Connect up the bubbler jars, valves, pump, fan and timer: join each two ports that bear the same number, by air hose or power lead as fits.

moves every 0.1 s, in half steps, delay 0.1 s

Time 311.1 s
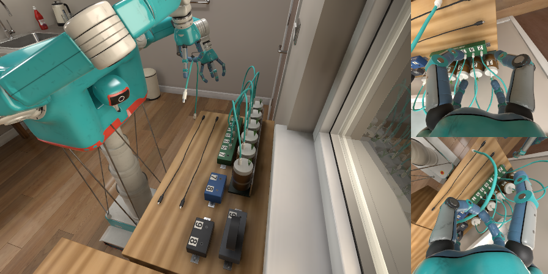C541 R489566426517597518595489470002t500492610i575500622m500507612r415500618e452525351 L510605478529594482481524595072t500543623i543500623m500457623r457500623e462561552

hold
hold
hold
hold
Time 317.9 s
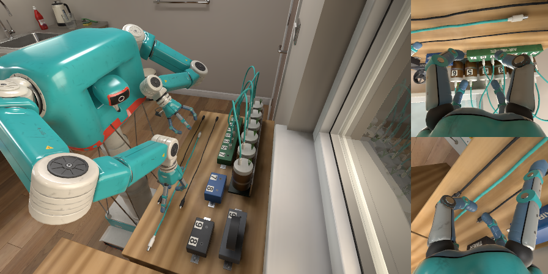C541 R466659357500600500596500470015t500486611i592500612m500514611r407500611e438572300 L478632420560578482475540588072t500543623i543500623m500457623r457500623e486605488

R495532505500514500500
R495526503500510500500
R496520501
R498512500
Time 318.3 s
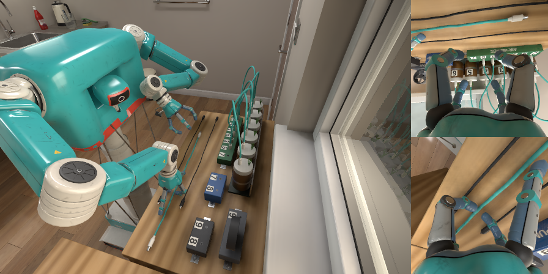C541 R466665358500600500593500463015t500486611i592500612m500514611r407500611e439577301 L478632420560578482475540588072t500543623i543500623m500457623r457500623e486605488

R500506500
Ri504500497
R498500502i504500496
Ri505500495
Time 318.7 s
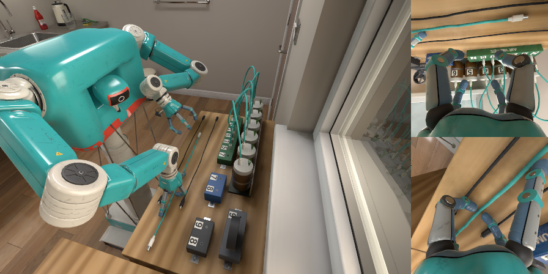C541 R466666358500600500593500463015t500486611i595500610m500514611r407500611e438578302 L478632420560578482475540588072t500543623i543500623m500457623r457500623e486605488

Ri502500498
hold
Ri499500501
hold
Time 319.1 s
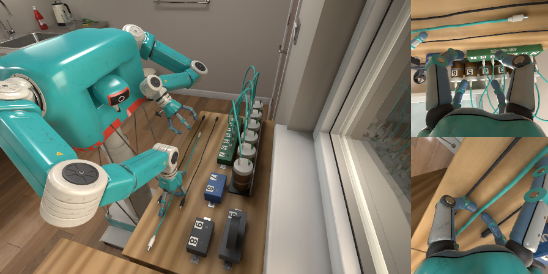C541 R466666358500600500593500463015t500486611i597500608m500514611r407500611e439578302 L478632420560578482475540588072t500543623i543500623m500457623r457500623e486605488

hold
R498500500t500504500m500496500
R498502500t500505500m500495500
Rt500505500m500495500
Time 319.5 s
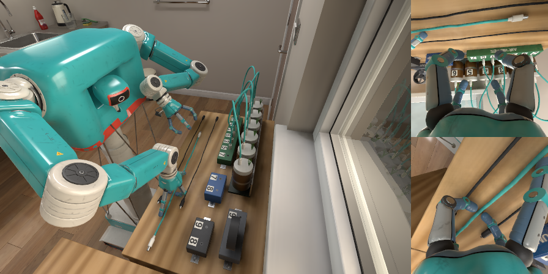C541 R466666358500600500593500464009t500489611i596500608m500511611r407500611e438578302 L478632420560578481475540588072t500543623i543500623m500457623r457500623e486605488

Rt500504500m500495500
Rt500504500m500496500
R500496500t500504500m500496500
R500490500t500505500m500495500
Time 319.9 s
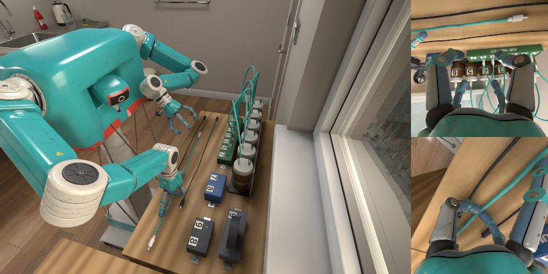C541 R466666358500600500593500464002t500492612i596500608m500508611r406500611e439578302 L478632420560578481475540588072t500543623i543500623m500457623r457500623e486605488

R500480500t500505500
R498468500t500503498m500495497
R498462500t500507495i496500503m500490493r499500499
R500466500t500510492i495500504m500486489r502500502
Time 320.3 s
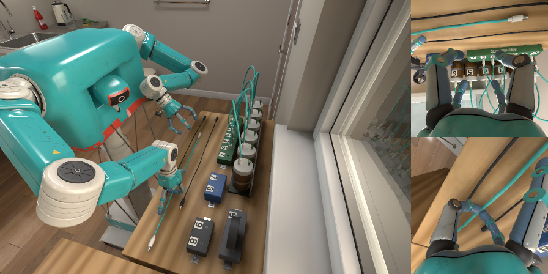C541 R466661358500600500593500463001t500493613i596500609m500508613r407500611e438575300 L478632420560578482475540588072t500543623i543500623m500457623r457500623e486605488

R500474500t500510492i495500504m500485489r505500504
R500484500i495500504r505500504
Ri495500504r505500504
Ri494500504r504500503
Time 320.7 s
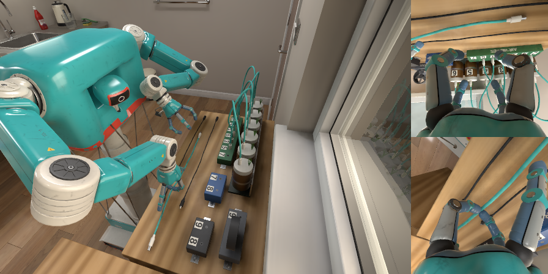C541 R466657358500600500593500463001t500494613i589500614m500508613r412500615e438573300 L478632420560578482475540588072t500543623i543500623m500457623r457500623e486605488

Ri494500504
Ri494500504r502500501
Ri494500503
Ri494500503
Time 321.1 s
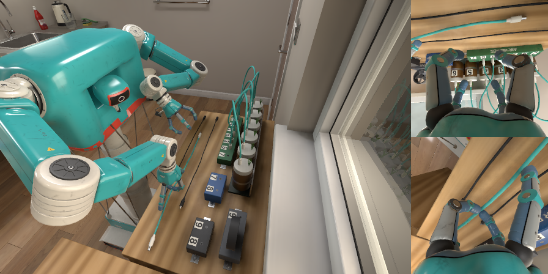C541 R466657358500600500593500463001t500494613i582500618m500508613r416500618e438573300 L478632420560578482475540588072t500543623i543500623m500457623r457500623e486605488

Ri494500503r503500502
Rr504500502
Ri496500502
hold
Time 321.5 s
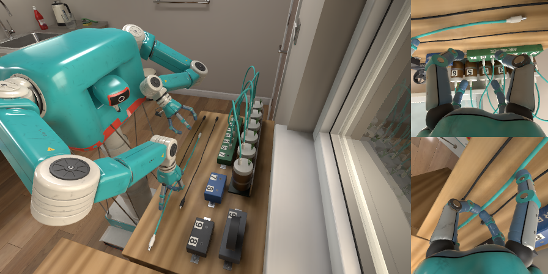C541 R466657358500600500593500463001t500494613i577500621m500508613r419500620e438573300 L478632420560578482475540588072t500543623i543500623m500457623r457500623e486605488

Rr503500501
Rr504500502
Rr504500502
hold
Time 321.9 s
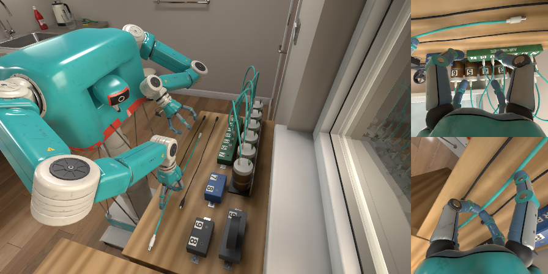C541 R466657358500600500593500464001t500494613i576500622m500508613r423500621e438573300 L478632420560578482475540588072t500543623i543500623m500457623r457500623e486605488

R498490502
R498482502
R500472500r501500500e501476496
R500464500
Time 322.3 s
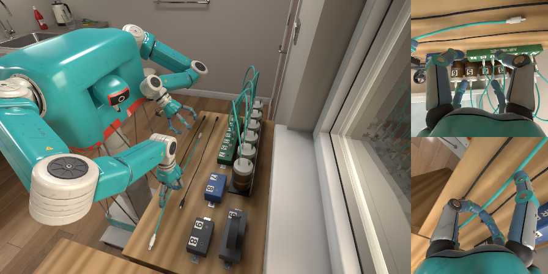C541 R466654358500600500593500464001t500494613i575500622m500508613r424500622e438570299 L478632420560578481475540588072t500543623i543500623m500457623r457500623e486604488

R500452500
R498444500
R500432500
R500422502
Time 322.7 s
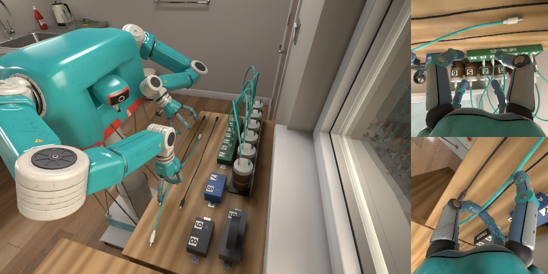C541 R466643358500600500593500463001t500494613i575500622m500508613r425500622e437563298 L478632420560578482475540588072t500543623i543500623m500457623r457500623e486604488

R500410500
R500404500
R500396500e487434495
R501392504502502500500e486432499
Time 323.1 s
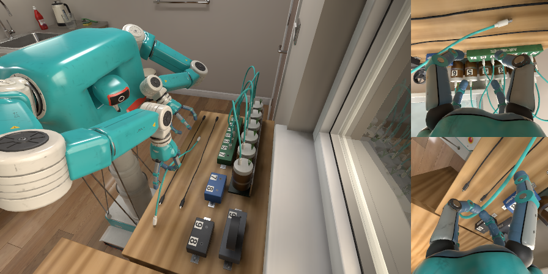C541 R466623358500600500593500463001t500494613i575500622m500508613r425500622e435550296 L478632420560578482475540588072t500543623i543500623m500457623r457500623e486604488

R504394509
R508398512500502500500
R513400517500504500500
R515400524500506500500
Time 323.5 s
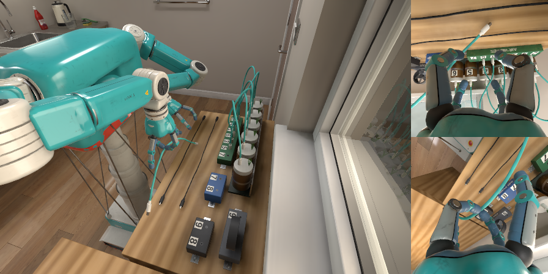C541 R467601360501600500592500462001t500494613i575500622m500508613r425500622e433538298 L478632420560578482475540588072t500543623i543500623m500457623r457500623e486604488

R520404531502508500500
R523408536502508500500
R526414541502510500500
R527420543500510500500e518458547
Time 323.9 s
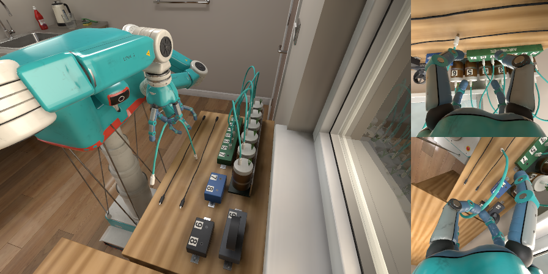C541 R472582367501600501590500456001t500494613i575500622m500508613r425500622e436530305 L478632420560578482475540588072t500543623i543500623m500457623r457500623e486604488

R527428543500510500500e518462549
R525438543502510500500e516470547 L498498500
R522448538502508500500 L495498493e505494489
R519454533500508498500 L495496485e507488479
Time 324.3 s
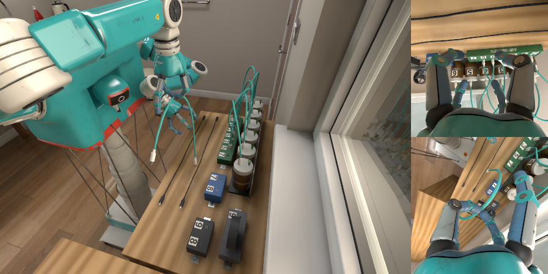C541 R478568376500600502586501450001t500494613i575500622m500508613r425500622e439523315 L478632420560578481475540588072t500543623i543500623m500457623r457500623e487604487

R517462526500506498500 L493496478e507486471
R514470522500506498500 L489498475e506488466
R509478516 L491498475e505490468
R506484512500502500500 L492498480e502492474
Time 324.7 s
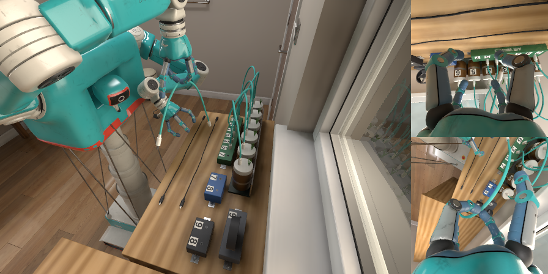C541 R481562381501600502584500446001t500494613i575500622m500508613r425500622e441520321 L476632415560578482475540588072t500543623i543500623m500457623r457500623e488601480

R503490507 L494496488
R500494502
hold
hold
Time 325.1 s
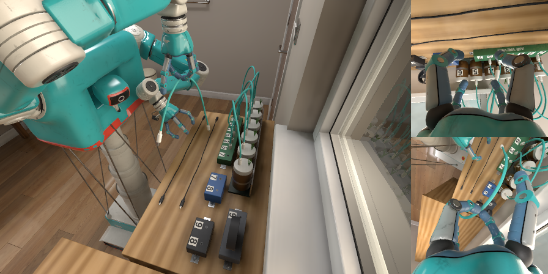C541 R482561382501600502584500446001t500494613i575500622m500508613r425500622e441519322 L476632413560578482474540588072t500543623i543500623m500457623r457500623e488601478

hold
hold
hold
hold
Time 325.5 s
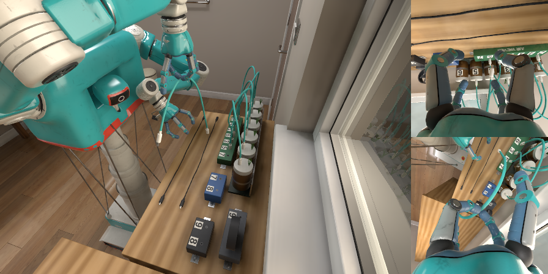C541 R482561382501600502584500446001t500494613i575500622m500508613r425500622e441519322 L476632413560578482474540588072t500543623i543500623m500457623r457500623e488601479

hold
hold
hold
hold
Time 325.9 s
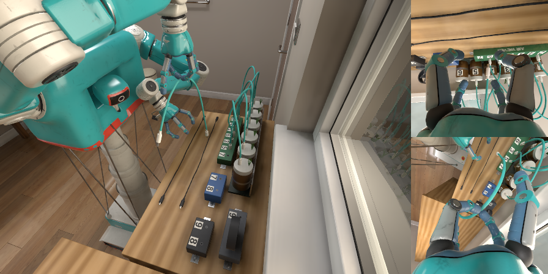C541 R482561382501600502584500446001t500494613i575500622m500508613r425500622e441519322 L476632413560578482474540588072t500543623i543500623m500457623r457500623e488601479

hold
hold
hold
hold
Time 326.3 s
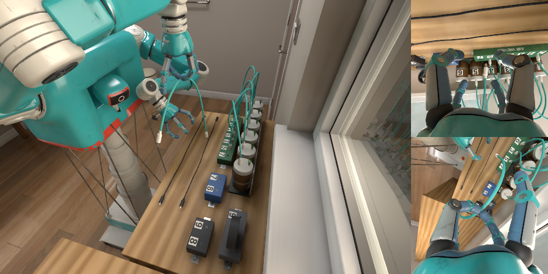C541 R482561382501600502584500446001t500494613i575500622m500508613r425500622e441519322 L476632413560578482474540588072t500543623i543500623m500457623r457500623e488601479

hold
hold
hold
hold
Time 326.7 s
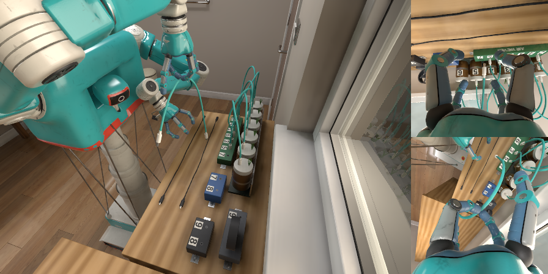C541 R482561382501600502584500446001t500494613i575500622m500508613r425500622e441519322 L476632413560578482474540588072t500543623i543500623m500457623r457500623e488601479

hold
hold
hold
hold
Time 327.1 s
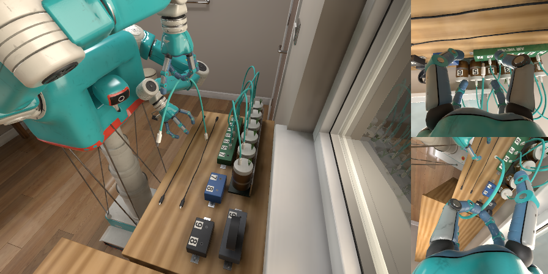C541 R482561382501600502584500446001t500494613i575500622m500508613r425500622e441519322 L476632413560578482474540588072t500543623i543500623m500457623r457500623e488601479

hold
hold
hold
L508500500500500498500t500496500i496500500m500504500r504500500
L519502498t500488500i488500500m500512500r512500500
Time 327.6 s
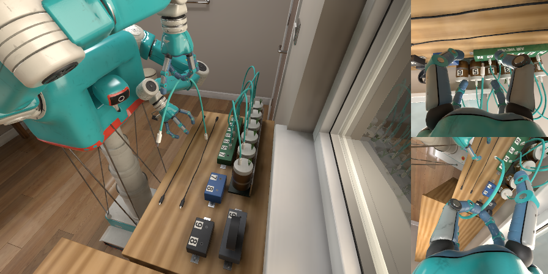C541 R482561382501600502584500446001t500494613i575500622m500508613r425500622e441519322 L476632413560578481475540588072t500543623i543500623m500457623r457500623e488601479

L533506497501500496500t500488500i488500500m500512500r512500500
L546510498t500489500i488500500m500512500r512500500
L550510495i495500500m500506500r505500500
L550508489500500498500i496500500m500504500r504500500
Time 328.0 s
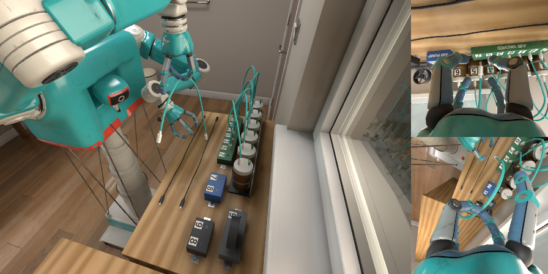C541 R482561382501600502584500446001t500494613i575500622m500508613r425500622e441519322 L484635412562577482475540588045t500529623i530500623m500470623r470500623e490598483

L547508484t500494498i492500498m500509498r509500498
L544508485t500499500i498500500m500501500r502500500e507486506
L535504489t500501500
L522502493
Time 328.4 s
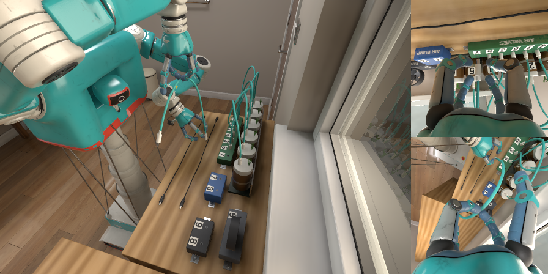C541 R482561382501600502584500446001t500494613i575500622m500508613r425500622e441519322 L495637409562576482476540588036t500525623i525500622m500475623r475500623e491596484

L509500496
hold
hold
hold
hold
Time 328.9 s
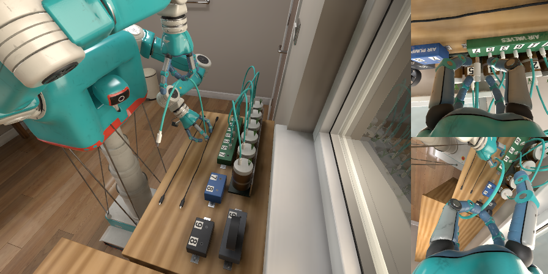C541 R482561382501600502584500446001t500494613i575500622m500508613r425500622e441519322 L497637409562576482476540588040t500527623i527500623m500473623r474500623e491596484

hold
L496498499
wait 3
L500498498t500495500i495500500m500505500r505500500
L506498493
L506498493t500495500i495500500m500506500r505500500
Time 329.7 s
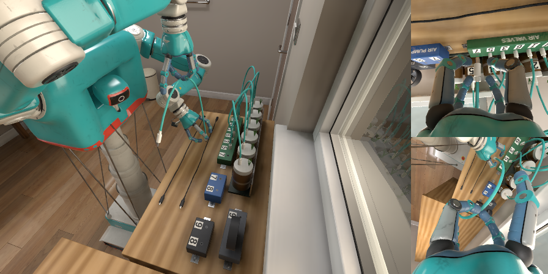C541 R482561382501600502584500446001t500494613i575500622m500508613r425500622e441519322 L497637408562576482476540588036t500524623i525500623m500475623r475500623e491596484

Lt500495500i495500500m500506500r505500500
L498498500t500495500i495500500m500506500r505500500
L498498500t500495500i495500500m500506500r505500500
Lt500495500i495500500m500506500r506500500
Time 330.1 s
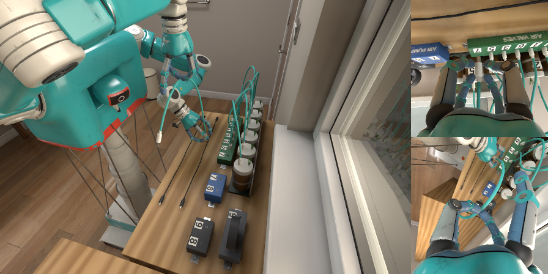C541 R482561382501600502584500446001t500494613i575500622m500508613r425500622e441519322 L498637407562576482476540588023t500518623i519500623m500482624r481500623e491596483

Lt500495500i495500500m500506500r506500500
Lt500495500i495500500m500506500r506500500
Lt500495500i495500500m500506500r506500500
Lt500500499i499500499m500502499r506500499
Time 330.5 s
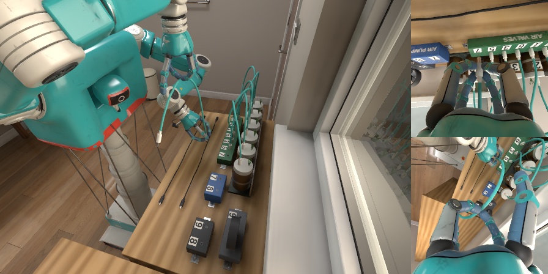C541 R482561382501600502584500446001t500494613i575500622m500508613r425500622e441519322 L498638407562576482476540588012t500513624i514500624m500487624r487500624e491596483

Lt500495497i492500496m500509495r508500496
Lt500486492i480500488m500521487r519500488
Lt500479487i471500480m500529479r527500479
Lt500478486i470500478m500529478r528500478
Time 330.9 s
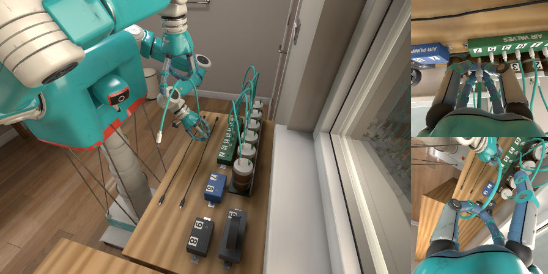C541 R482561382501600502584500446001t500494613i575500622m500508613r425500622e441519322 L498638407562576482476540588008t500512623i512500623m500490623r491500623e491596483

Lr527500479
Lr526500480
hold
hold
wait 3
